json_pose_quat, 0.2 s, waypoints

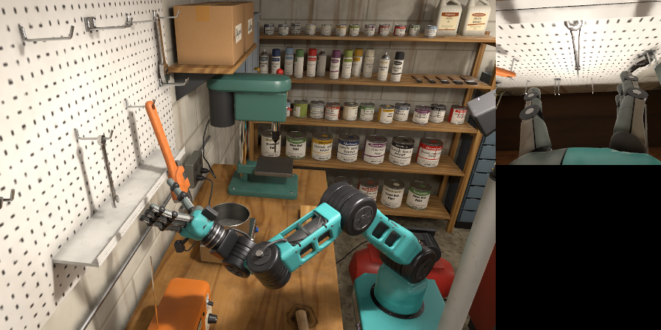R 654 267 489, 77 0 63, 1 100 -2, 106, tips 0 -64 122, 19 63 123, 0 62 123, -19 63 123. Camera 374 890 892, 13 -89 -44, -99 -14 0
{"arm": {"position": [0.654, 0.267, 0.489], "rotation": [0.904, -0.006, 0.427, -0.007], "gripper": 0.106, "thumb": [0.000, -0.064, 0.122], "index": [0.019, 0.063, 0.123], "middle": [0.000, 0.062, 0.123], "ring": [-0.019, 0.063, 0.123]}}

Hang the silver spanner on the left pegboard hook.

{"arm": {"position": [0.609, 0.266, 0.491], "rotation": [0.868, -0.003, 0.497, -0.008], "middle": [0.000, 0.063, 0.123]}}
